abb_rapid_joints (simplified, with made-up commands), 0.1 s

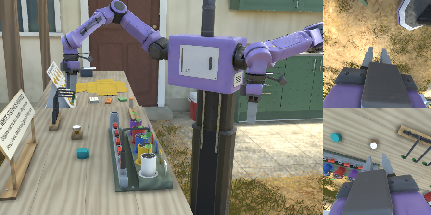R joints 165 49 -7 99 -31 -72 42, 470 -477 243, 6 -1 -100, -33 -94 -2, 30. L joints 152 62 26 105 -39 -94 -21, 474 377 259, 0 0 -100, -96 -27 0, 26. Torso joints 838. Base. Camera 1622 721 626, -82 -50 -28, -53 85 2
T_ROB_R: MoveAbsJ [165.2,48.5,-6.8,98.7,-30.5,-71.6,41.8], v10, fine, tool0;
T_ROB_R: g_MoveTo 30.4;
T_ROB_L: MoveAbsJ [151.6,61.9,26.0,104.9,-39.0,-94.4,-20.5], v10, fine, tool0;
T_ROB_L: g_MoveTo 25.7;
Set_torso [837.5];
Set_base [0.0,0.0,0.0];

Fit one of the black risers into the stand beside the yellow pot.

T_ROB_R: MoveAbsJ [167.3,48.9,-16.9,90.5,-26.4,-71.6,44.4], v500, fine, tool0;
T_ROB_L: MoveAbsJ [151.4,61.9,26.1,104.8,-39.1,-94.3,-20.6], v10, fine, tool0;
